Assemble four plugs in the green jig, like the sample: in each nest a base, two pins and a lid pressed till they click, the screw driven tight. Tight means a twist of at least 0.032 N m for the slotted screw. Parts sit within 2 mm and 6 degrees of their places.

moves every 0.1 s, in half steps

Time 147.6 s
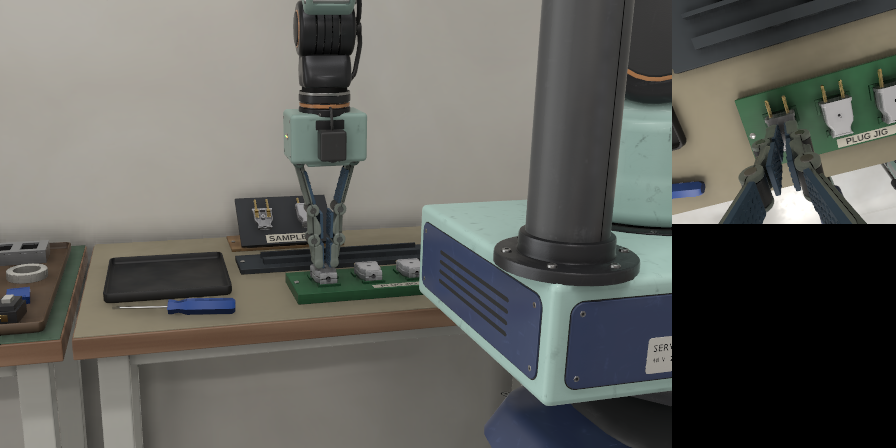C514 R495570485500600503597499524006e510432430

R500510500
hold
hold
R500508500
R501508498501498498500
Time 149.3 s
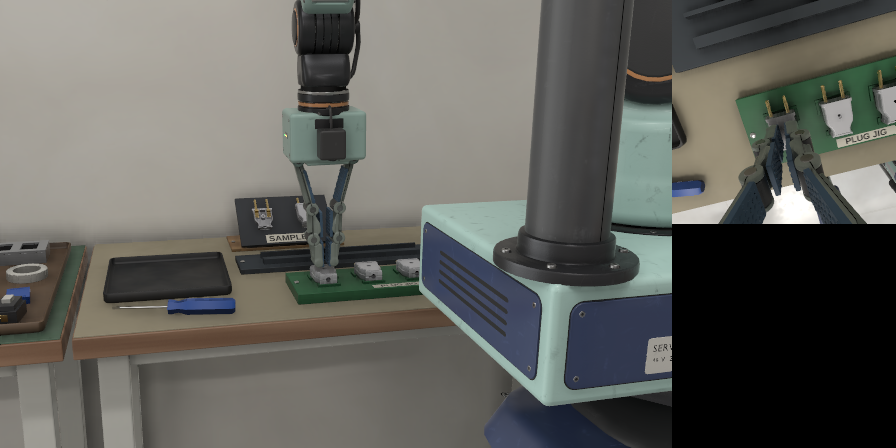C514 R495569485501600503597499525006e510432429

R527472522e514488502
R552472545500500500507e522490518
R572478563e528494536
R583486570498502499500e530502549
R586492574e529508555
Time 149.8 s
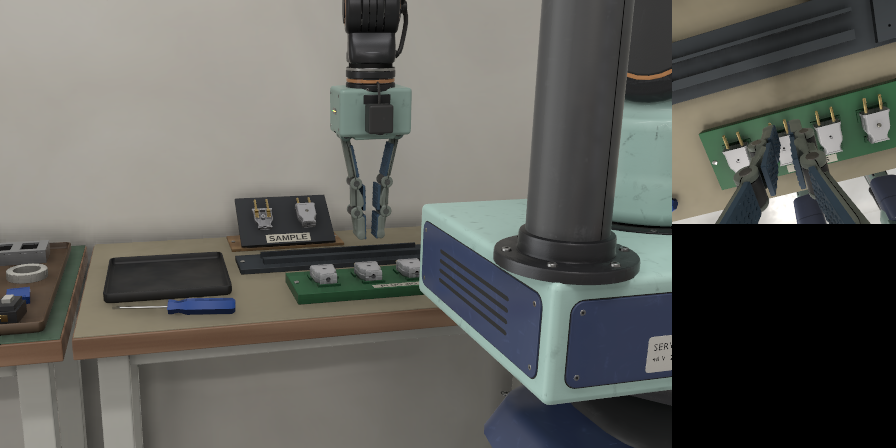C514 R512563499500600502597499525013e517430435

R588496575498500499500e528514559
R590502575e529518563
R590506575500502500500e529524563
R588512575500502500500
R583516570500502500500
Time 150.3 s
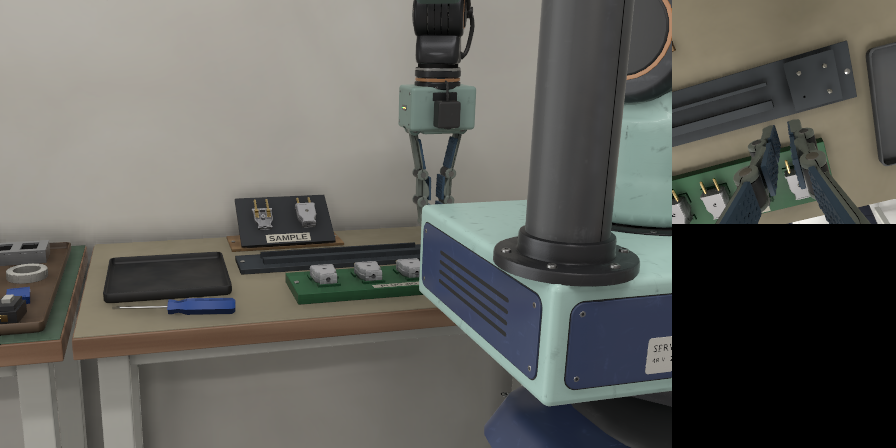C514 R536564520500600500597500524013e525436453

R571518558
R554520545500502500500
R534518530
R518514517
R507506506
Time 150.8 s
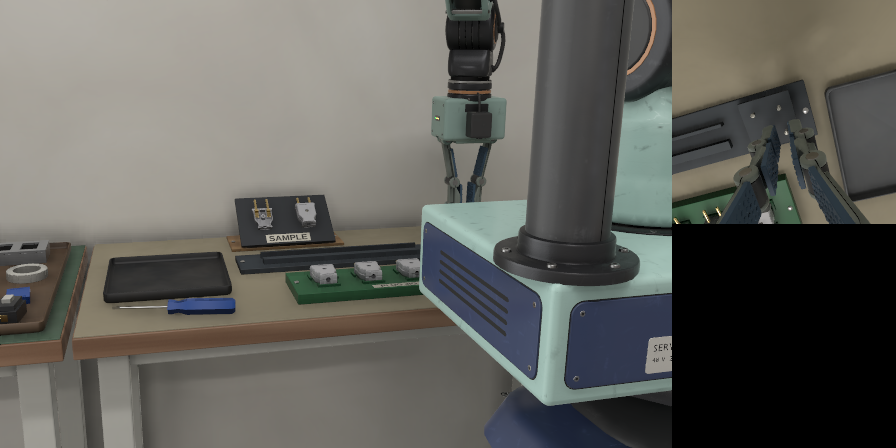C514 R547569529500600500597500523013e531443464

hold
R500500500
hold
R500502500
R498510499500498500500
R498520499500496500500
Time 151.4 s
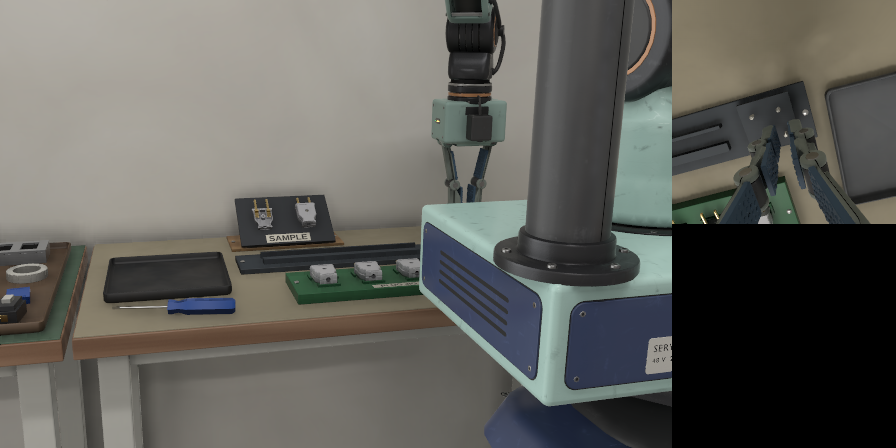C514 R547570529500600500597500524013e531443464

R500522500500496500500
R500518500
R500510500
R500506500
hold
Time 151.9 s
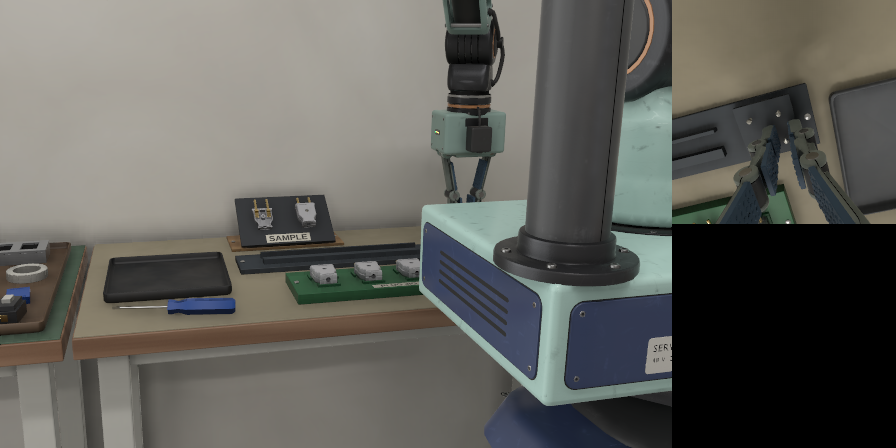C514 R547574529500600500597500525013e531445466

hold
R500500500500500500487
hold
hold
hold
hold
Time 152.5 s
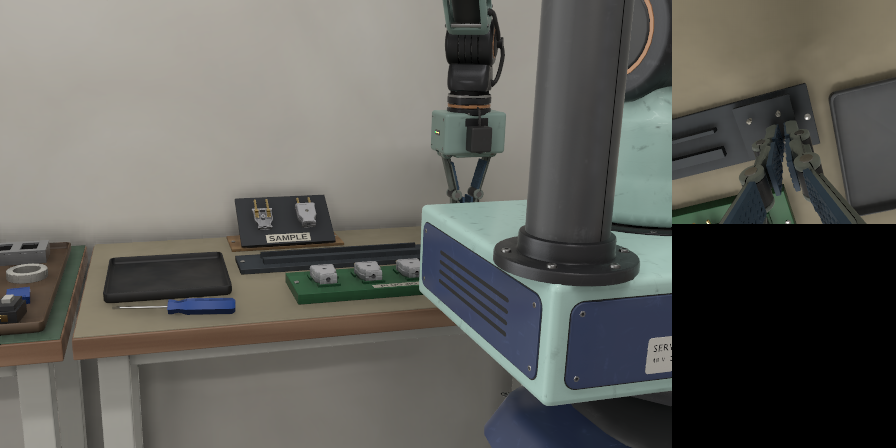C514 R547574529500600500597500525005e531445466

hold
R500486500
R497472497
R482460475e486472465
R466458448
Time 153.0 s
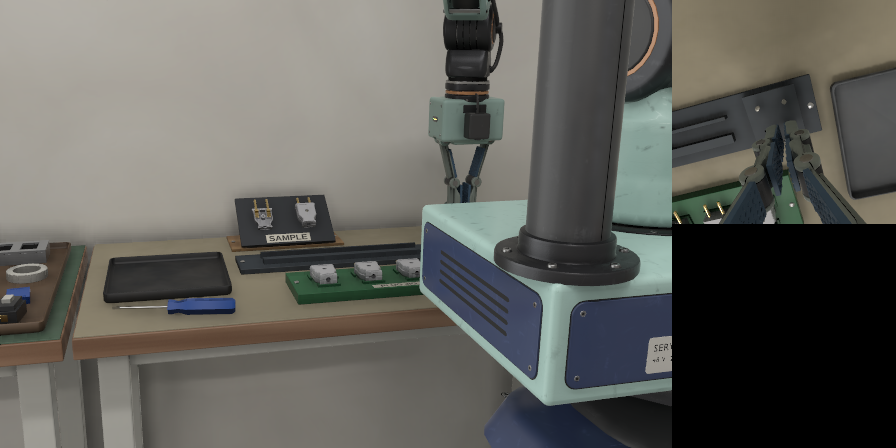C514 R545568525500600501597500525005e530441462

R449464427
R442476414
R439488409498502499500
R439496409
R450504425
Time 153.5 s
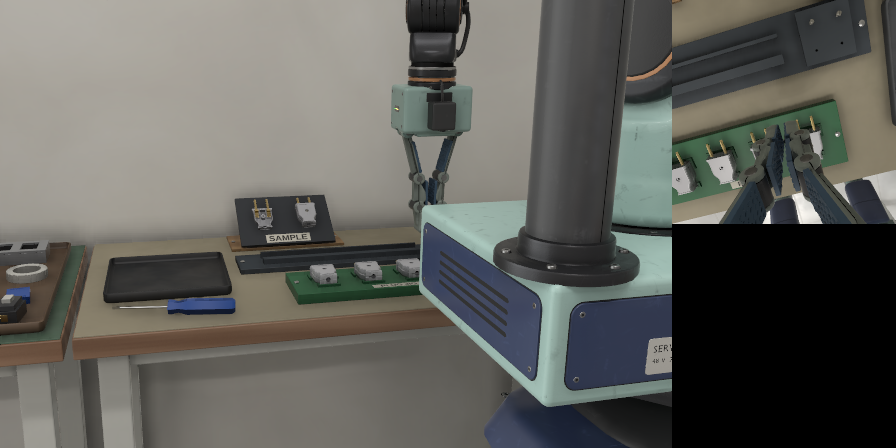C514 R529563502500600501597500524005e525430444

R462508442498502499500
R473512462
R485512479
R494508492
hold
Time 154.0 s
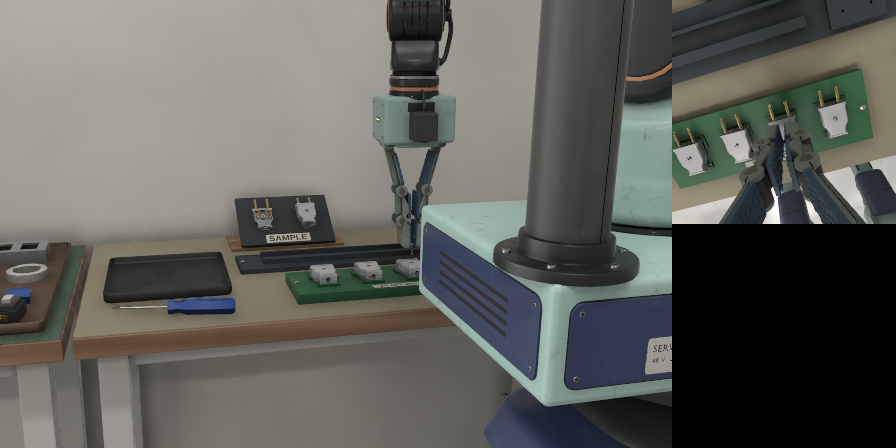C514 R524566495500600500597500523005e523428439

hold
R500508500500498500500
R500516500
R498516499500498500500
R500510500
R500508500
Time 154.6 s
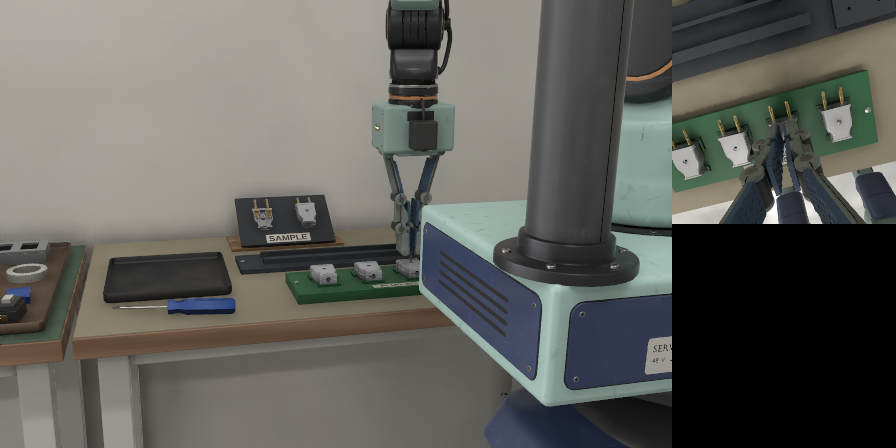C514 R524568495500600500597500525005e522430441

R500506500
R500504500
hold
hold
hold
R500504500
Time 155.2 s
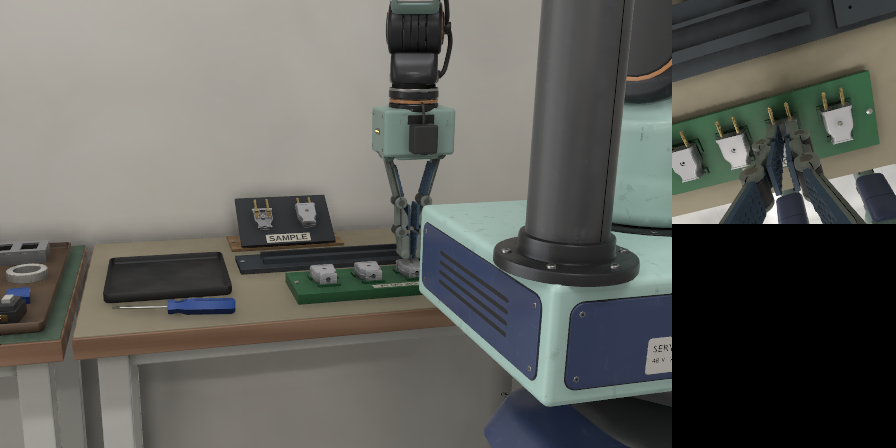C514 R524569495500600500597500525005e522430441

R500508500e493504502
R500508500e493504502
Re498502501
R501502498
hold
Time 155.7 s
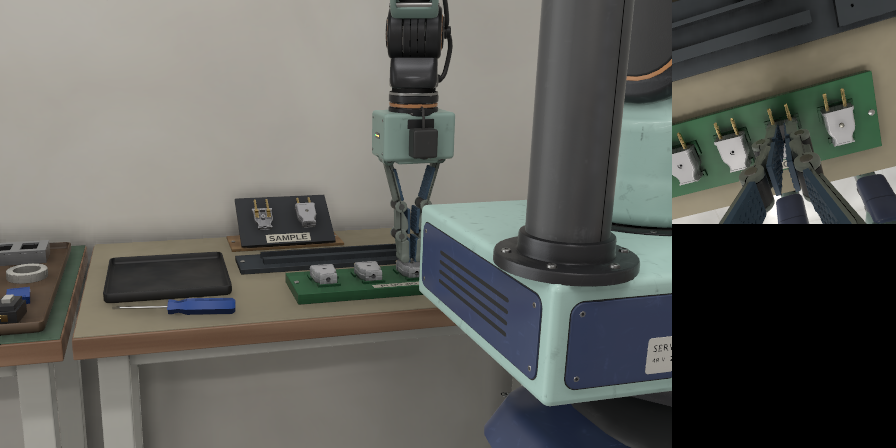C514 R524571495500600500597500525005e521431442

hold
hold
R500500500500500500510
R500500500500500500506
hold
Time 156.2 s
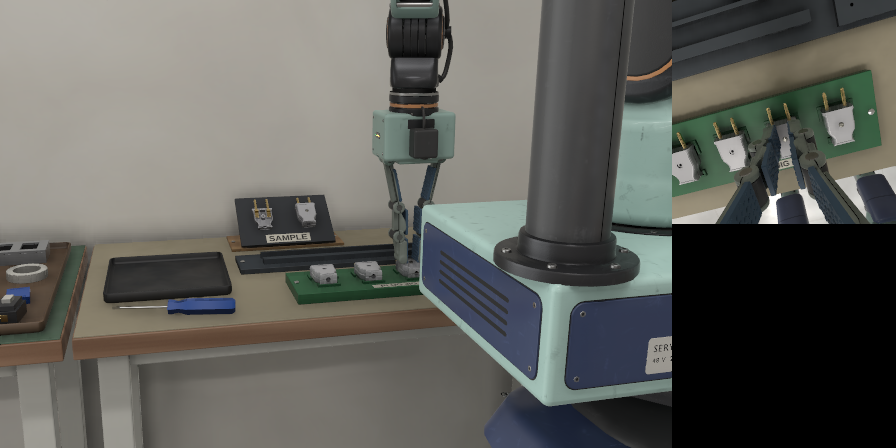C514 R524571495500600500597500525012e521431442

hold
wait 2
R499490502
R502478507
R512472532
R522474564
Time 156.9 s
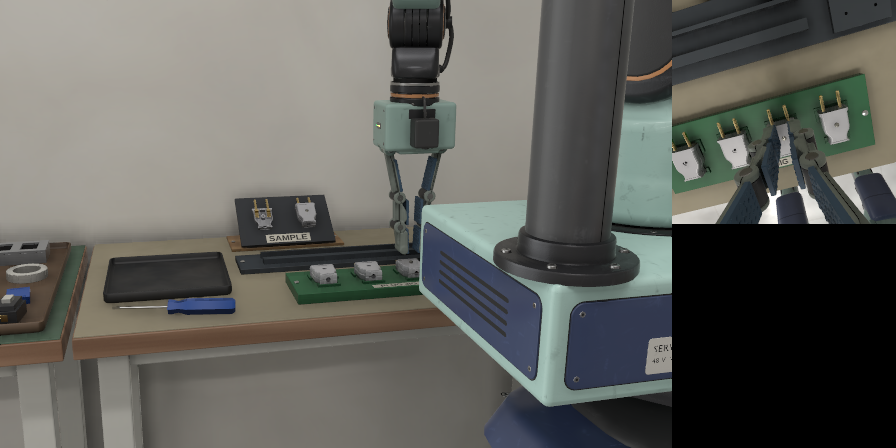C514 R525567497500600500597500525012e522430441

R532484591
R535494600
R539504603e505544567
R537508601501502502500e507548566
R531514585
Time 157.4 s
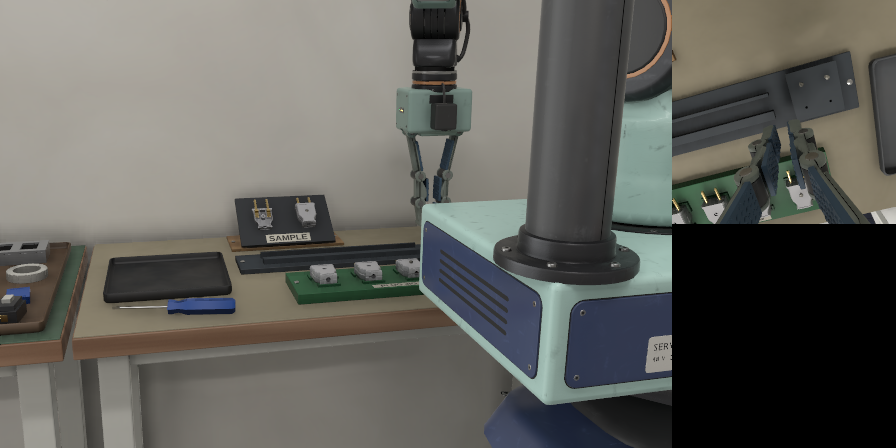C514 R534565524500600500597500524012e525440457

R524516566
R513516543
R508512523
R504506509
hold
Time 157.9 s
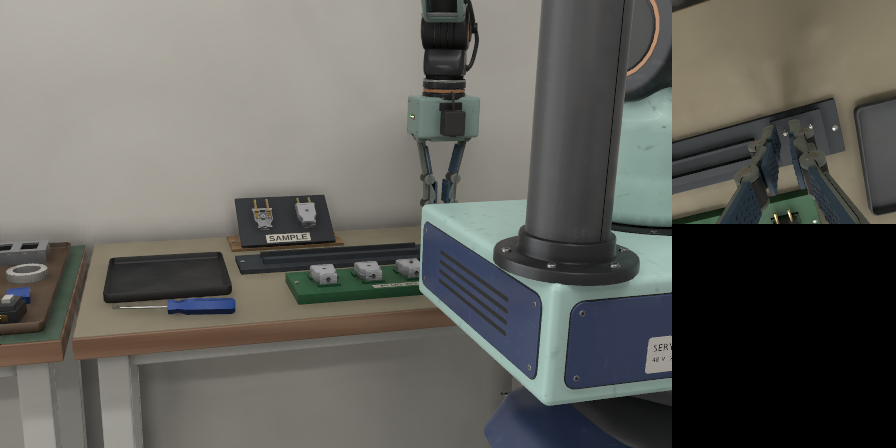C514 R538569534499600500597501524012e527447465

hold
hold
R498510499
R498520499501498498500
R498524499
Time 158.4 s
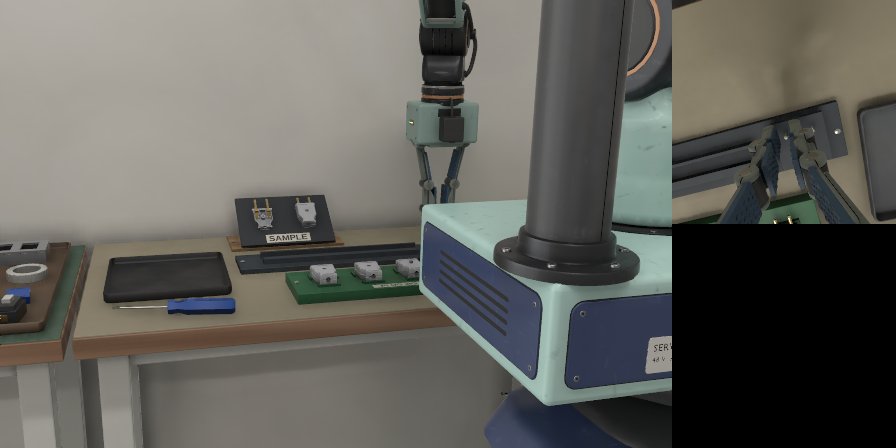C514 R538571534500600501597500525012e526447466

R500518500500498500500
R502512501
R502506501
hold
hold
R500500500500500500488
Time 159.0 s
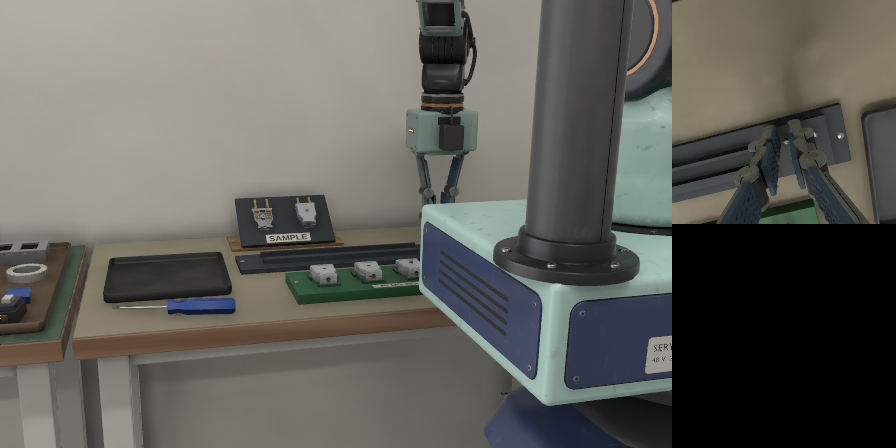C514 R538574534500600500597500525012e526449467

hold
hold
hold
hold
hold
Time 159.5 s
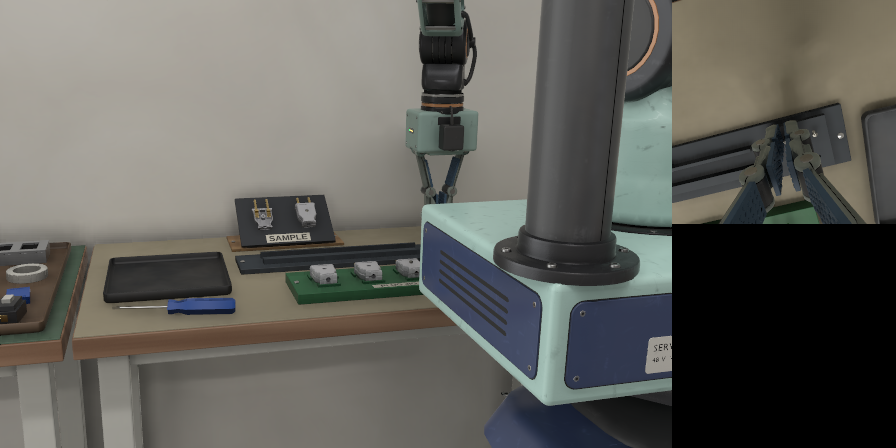C514 R538574534500600500597500525005e526449467

R500486500
R497472495
R482462473
R466462448
R451466429
